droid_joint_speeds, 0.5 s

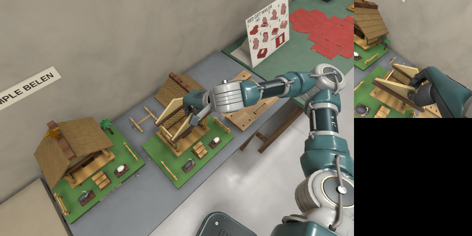R joints 82 79 -70 132 62 -86 67, 455 -276 300, 0 0 -100, 96 -28 0, 3, tips 15 37 124, 24 55 126, 6 55 125, -10 40 59, -20 38 54. Torso joints 746. Base. Camera 291 56 897, 29 -42 -86, -84 -54 -2

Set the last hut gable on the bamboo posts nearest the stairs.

[-0.13, 0.10, -0.07, 0.02, -0.11, 0.18, -0.01, 1.00, 0.000, 0.000, 0.000, 0.000, 0.000, 0.000, 0.000, 0.000, 0.000, 0.000, 0.000, 0.000, 0.000, 0.000, 0.000, 0.000, 0.000, 0.000, 0.000]
